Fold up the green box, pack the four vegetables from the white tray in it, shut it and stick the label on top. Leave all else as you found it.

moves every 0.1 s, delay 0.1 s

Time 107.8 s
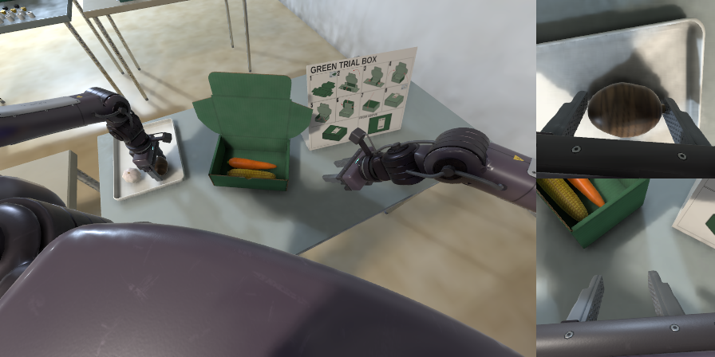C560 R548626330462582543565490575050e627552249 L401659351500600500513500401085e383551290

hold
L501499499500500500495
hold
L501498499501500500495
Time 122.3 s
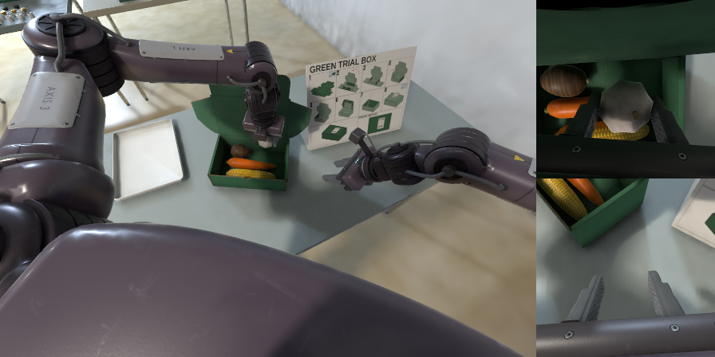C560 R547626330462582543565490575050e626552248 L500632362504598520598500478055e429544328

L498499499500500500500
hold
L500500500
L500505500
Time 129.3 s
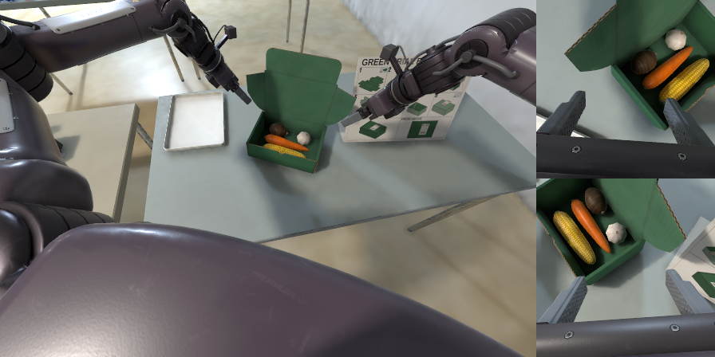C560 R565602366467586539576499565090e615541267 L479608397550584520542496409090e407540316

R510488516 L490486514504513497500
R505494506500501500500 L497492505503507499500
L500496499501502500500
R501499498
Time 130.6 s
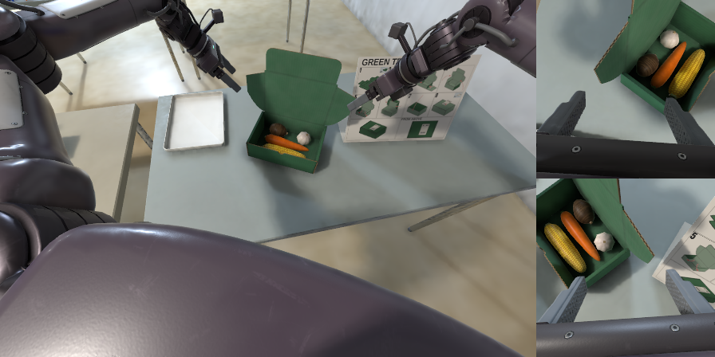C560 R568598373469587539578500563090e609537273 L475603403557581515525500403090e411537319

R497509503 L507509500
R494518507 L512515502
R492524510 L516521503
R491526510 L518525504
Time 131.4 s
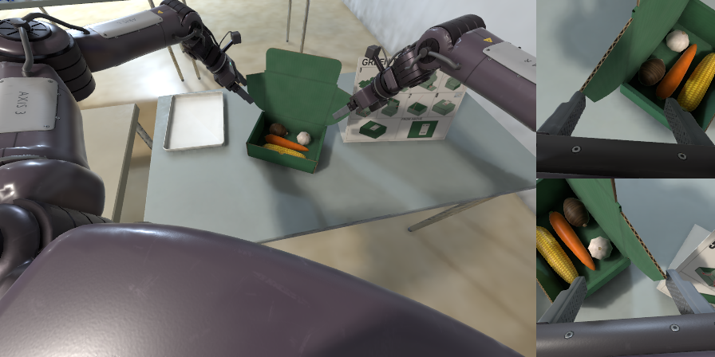C560 R563613379468587538578501563090e603544279 L485617405557581514525499403090e419543323

R500500498500500500460 L501500497500500500460
L500499498
R501499499500500500460
R500500499500500500460 L501499499500500500460
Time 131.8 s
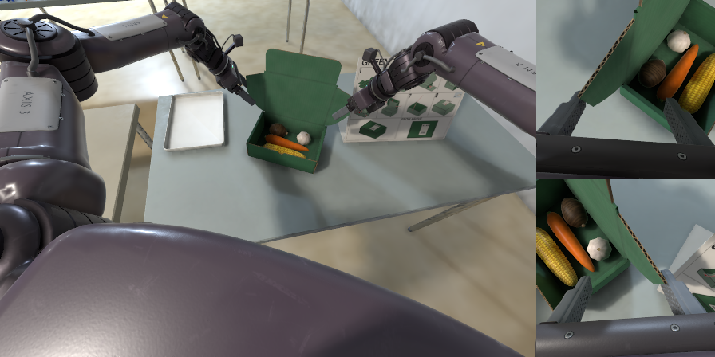C560 R563614380469587539578500562071e602545280 L485618406557581515525500403084e419544324

R499499498500500500460 L501499498500500500460
R500499497501500500460 L501499497500500500460
R500498497501500500460 L501498497500500500460
R500499498500500500467 L501498498501500500460
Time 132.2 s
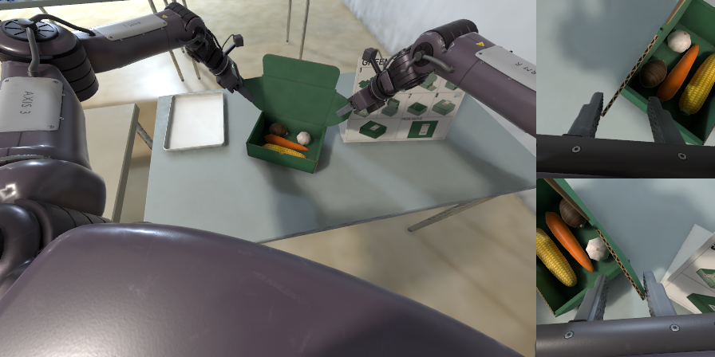C560 R563614380469587539578500562033e602545279 L486618406557581515525500403047e420544323

L501499498501500500468
L500500498500500500500
hold
hold
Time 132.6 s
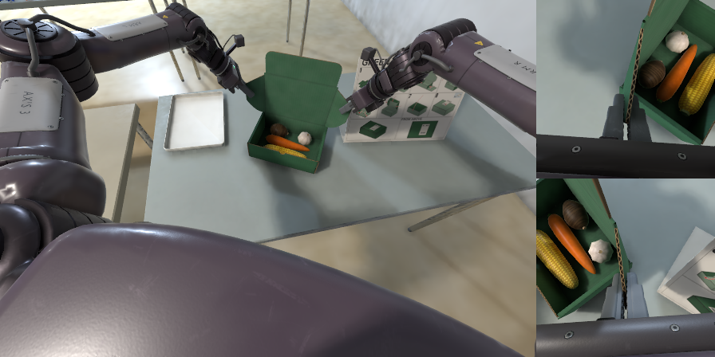C560 R562614381470587539578499563003e602544280 L487618406557581514524500403004e420544324

hold
hold
R504502497 L497501500499497500500
R502502495500507502500 L497501498500493500500
R499502494500513501500 L498501495500487500500
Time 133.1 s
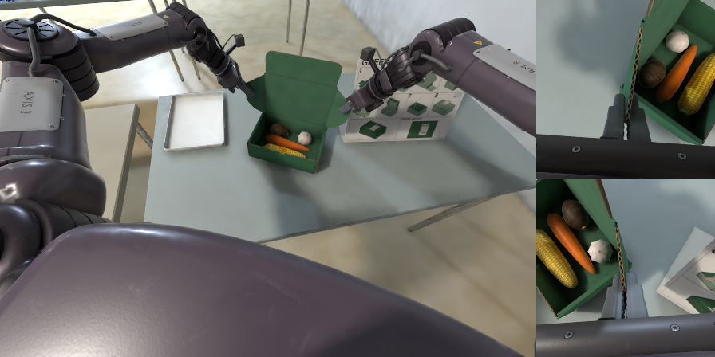C560 R562614381470587539578499563003e602544281 L487618406557581514524500403003e420544324

R496502492501520501500 L500502491500479500500
R493503491501525501500e504506497 L501501488501473499500
R491503490501528501500e499503500 L503502487501471499500
R489503491502528501500 L504502488500471498500
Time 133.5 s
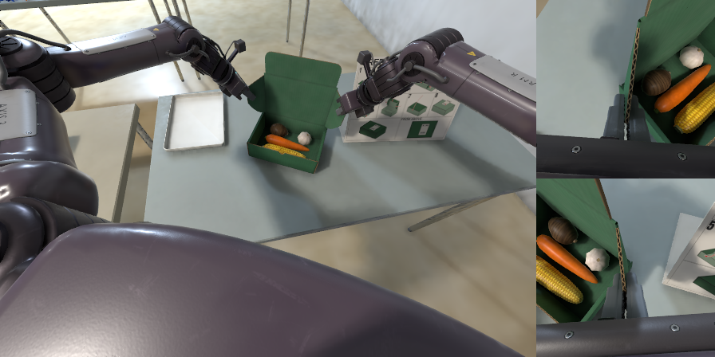C560 R558614378484585550594497535003e605546278 L488618401550579535554503416003e409546319

R488504492503527501500 L505503488501472497500e497503498
R488504493504526501500 L506503488503473497500
R487505493505525501500 L507504488504474496500
R487506493506524501500 L507504489504475495500
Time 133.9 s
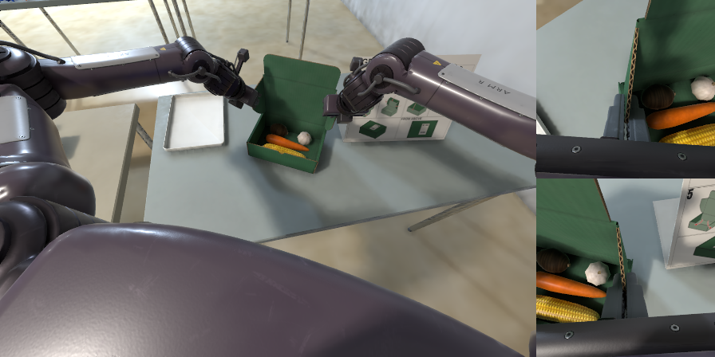C560 R553615376506581558600497493002e601548281 L491619397535575557584503445003e405548316

R487508493508520501500 L506506489506479494500
R489510491511516500500e484509508 L504508489509484494500
R491513488514508497500e495512503 L502511489512492494500
R493516487515502495500e504524496 L499513489515498494500
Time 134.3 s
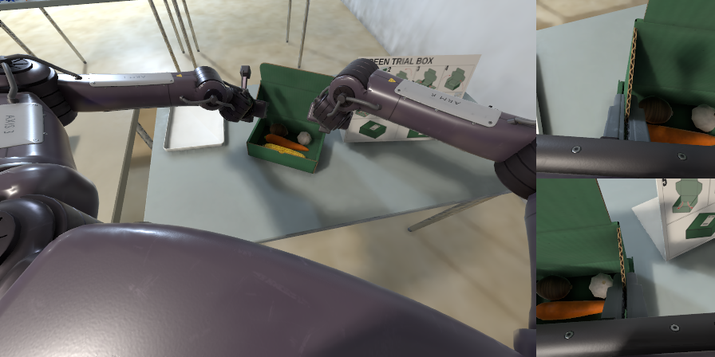C560 R549617373524570567594501465002e594552286 L493622392523563575596499471003e407552317

R494516487515500495500e508527493 L498513488515500495500
R496516488514499495500e507518493 L499512490514500496500
R497514490511499496500e504510495 L500510492511501497500
R498511492507499498500e502504497 L500507494508501498500
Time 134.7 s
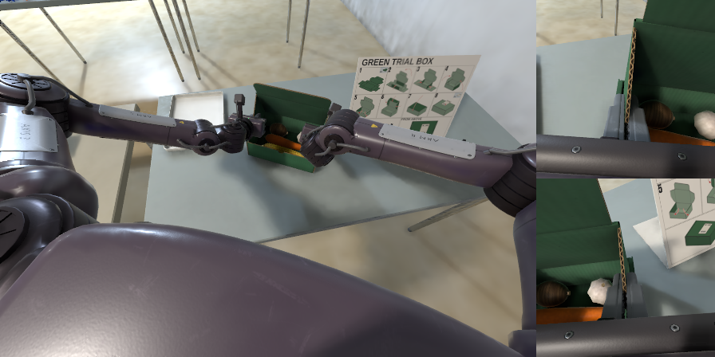C560 R547623368529549582594502465003e597560283 L492627388526541587596498472003e404557315

R499507494503500499500 L501504496504501499500
R500504496 L501501497
R500503497
hold
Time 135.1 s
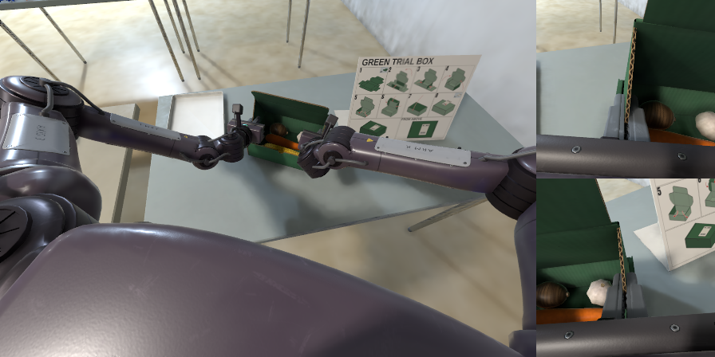C560 R546625367530544584594502465002e597561283 L491629387528535590596497472002e406559316

R501499499500500500500
hold
hold
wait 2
R501499498501500500520
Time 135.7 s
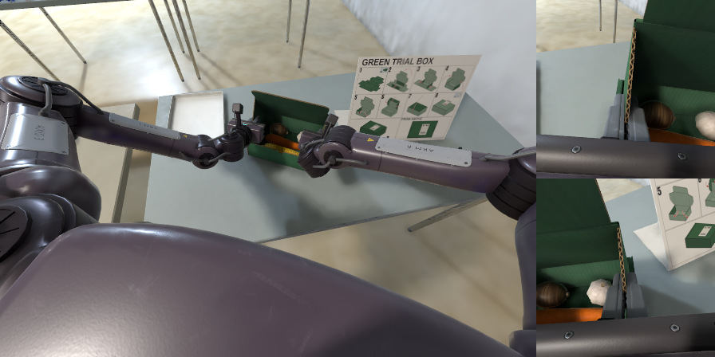C560 R546625367530544584594502465002e598561283 L491629388528536589596498471002e406559316

hold
hold
R500499499
hold
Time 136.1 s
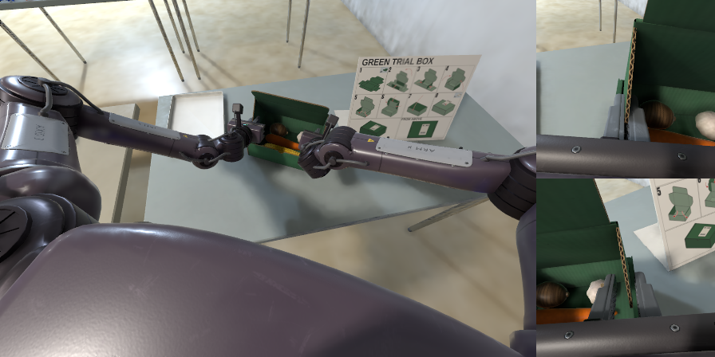C560 R547625367530544585594502465022e598561282 L491629387528536589596498471002e406559316

hold
R500499495499500500500
R498499489499499500500e505508494
R495495481500498499500
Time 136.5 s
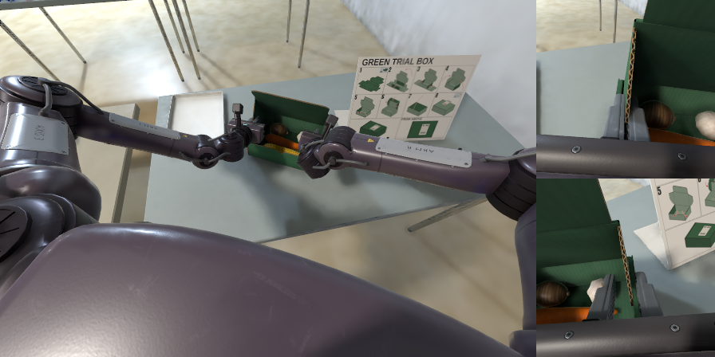C560 R546625367530544584594502465022e598562282 L491629387528536589596498471002e406559316

R493487473501496498500
R494478476498491496540
R501468488493482494540
R509460502489474494540
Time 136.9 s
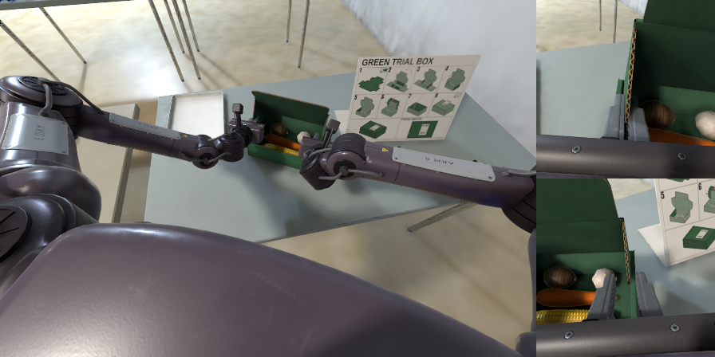C560 R543618357522546586597497477022e604564278 L491629388528536589596498471002e406559316

R514455510486469493540
R515453514484466492540e526460467
R514452515484465492500e515473476
R510456516483465493500
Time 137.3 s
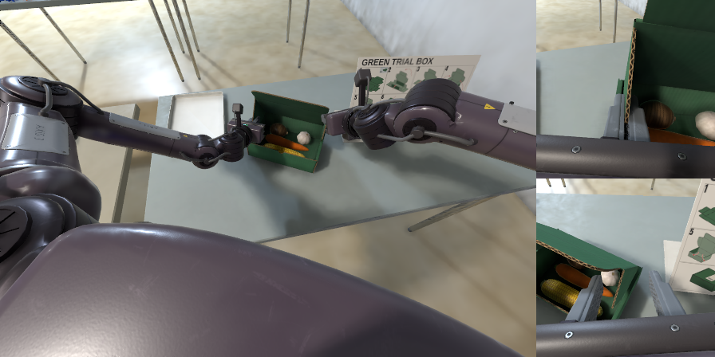C560 R549599362489563577595485526059e616542266 L491629388528536589596498471002e406559316

R496464518483464493500
R481473520483464493500
R468488518484468493500e444469544 L500501499500501499500
R462496517487472494500e431468542
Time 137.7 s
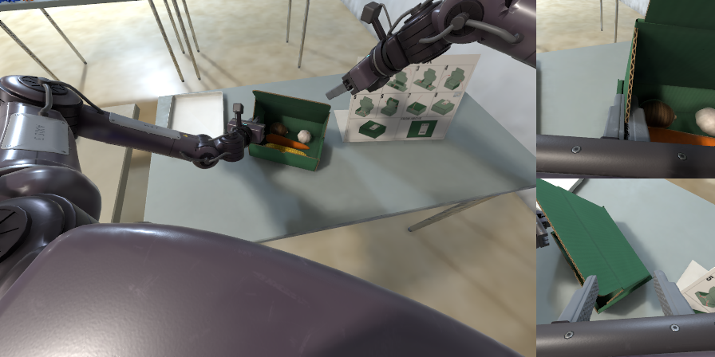C560 R545585371464582544566489574063e609530271 L491629387527536589596499472002e406559316

R464500517489476495500e423480539 L500500499
R466506515491481496500 L500500499
R468511512494485497500
R474516504497492498500
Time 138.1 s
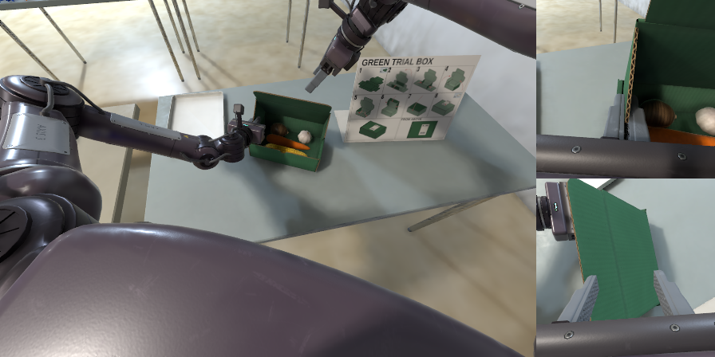C560 R531586377460590519539498592063e578522287 L492629387527535589596499471003e407559316

R481518496
R490519488
R495517485
R496519485500500500500
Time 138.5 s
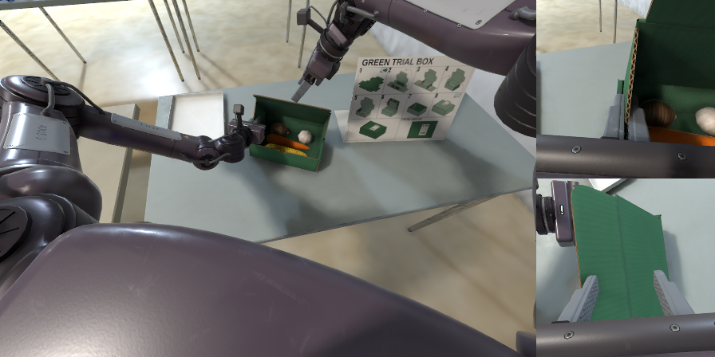C560 R522595376460591514532500595063e570526290 L492629387527535590596499471003e407559316

R496522487
R498525491
R499526496
R501525501
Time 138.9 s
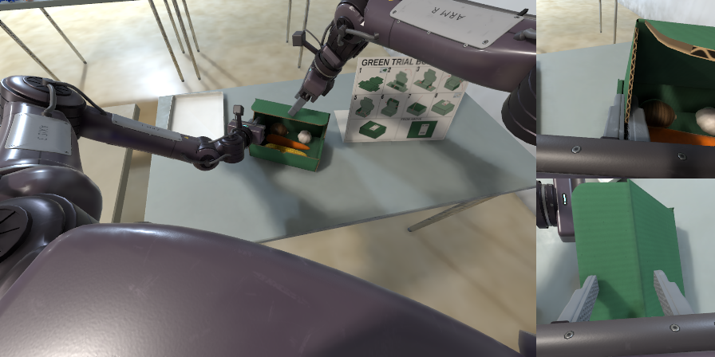C560 R521604372460591513532500595063e576529291 L491629387527535590596499471003e407560316

R502523505501500500494
R503520507503500499500
R505521508505501498485
R506521509507501497500
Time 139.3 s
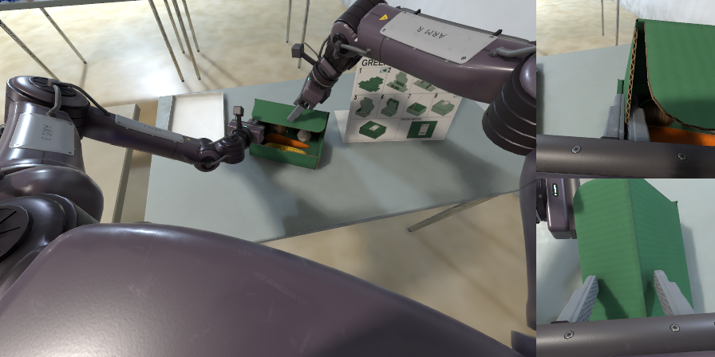C560 R521610374459590514531500595061e575534292 L491630389526533591596501472003e408560317

R506522509508501496500
R503516504505501497500
R502510500503501498500
hold
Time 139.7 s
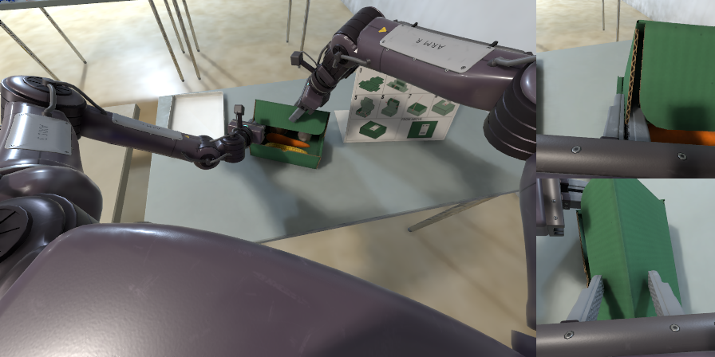C560 R522614377463590522532490594051e577535291 L491630387526536590596500473003e407560316

hold
hold
R501505497 L503496497500502498522
hold
hold
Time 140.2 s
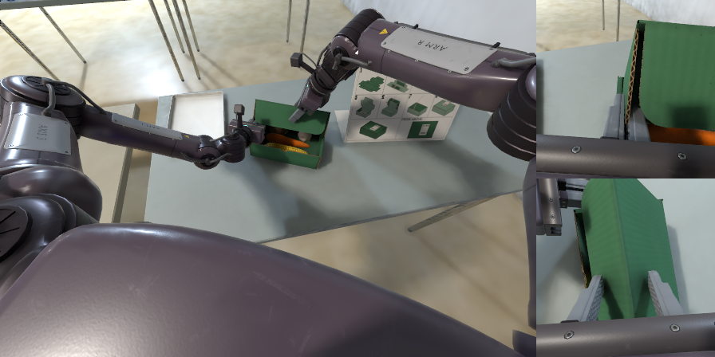C560 R522614377463590524532488594050e578536291 L491630387526536590596500473003e407559316

hold
L503499498
hold
L502499497
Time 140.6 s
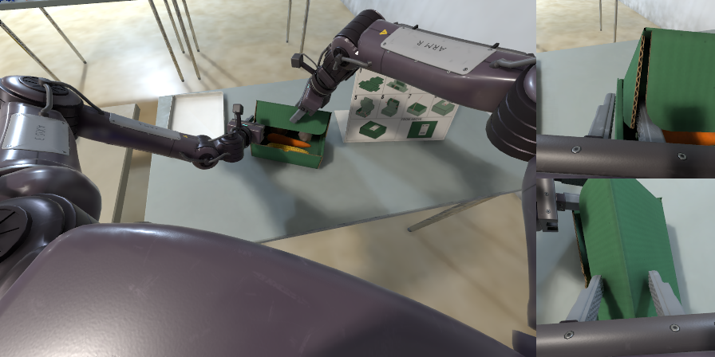C560 R523615377464590523532489594051e578536291 L491629387528536589596498471023e407559316

L501498491501499499500e498507497
L499496483502497499500e498513497
L497493473503497499500e496515494
R499504499501499500500 L490490472503497500500e490513489
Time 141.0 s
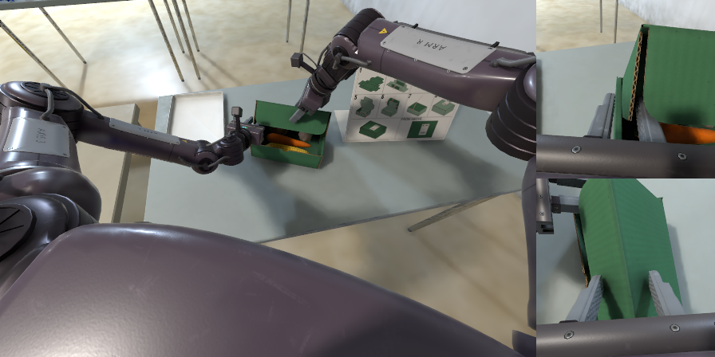C560 R523614377464590523532489594052e578535291 L491628384527534590596498472024e405561315

R501506501502498500500 L482487481498500503500e477500481
R502507502504496499500 L478486494494503506500
R502508501506496498500 L479484504492505506500
R503509499508497498500 L480485508490506506500
